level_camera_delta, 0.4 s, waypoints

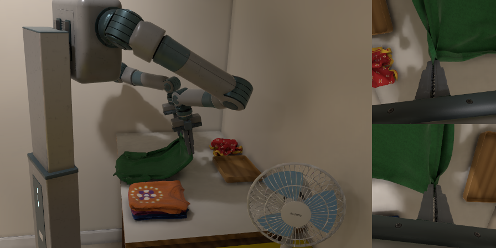R 56 628 1503, 20 98 5, 96 -21 21, 4. L 4 628 1742, 21 98 5, -95 21 -21, 3. Base. Camera 1539, 2 32 95, 100 -5 0

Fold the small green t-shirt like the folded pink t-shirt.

R494500489500502500502 L499500490500502500497 B507498507
